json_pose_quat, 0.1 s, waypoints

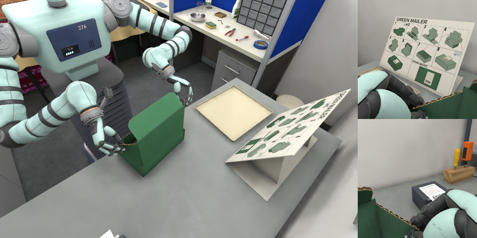R 574 -129 997, 57 44 -69, 62 -79 1, 0, tips 14 34 103, 18 43 106, 4 44 105. L 568 149 999, 58 -43 -69, -60 -80 -1, 0, tips 11 -36 103, 18 -44 105, 3 -47 105. Base. Camera 900 -232 1484, -45 48 -75, 71 71 3
{"right": {"position": [0.574, -0.129, 0.997], "rotation": [0.126, -0.869, -0.303, -0.370], "gripper": 0.000, "thumb": [0.014, 0.034, 0.103], "index": [0.018, 0.043, 0.106], "middle": [0.004, 0.044, 0.105]}, "left": {"position": [0.568, 0.149, 0.999], "rotation": [0.123, 0.871, -0.294, 0.374], "gripper": 0.000, "thumb": [0.011, -0.036, 0.103], "index": [0.018, -0.044, 0.105], "middle": [0.003, -0.047, 0.105]}, "base": [0.000, 0.000, 0.000]}

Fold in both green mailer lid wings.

{"right": {"position": [0.574, -0.127, 0.996], "rotation": [0.132, -0.867, -0.312, -0.367], "thumb": [0.018, 0.065, 0.085], "index": [0.016, 0.021, 0.094], "middle": [0.005, 0.030, 0.098]}, "left": {"position": [0.568, 0.146, 0.996], "rotation": [0.128, 0.870, -0.302, 0.369], "thumb": [0.020, -0.065, 0.086], "index": [0.015, -0.022, 0.092], "middle": [0.004, -0.033, 0.097]}, "base": [-0.001, -0.001, 0.000]}
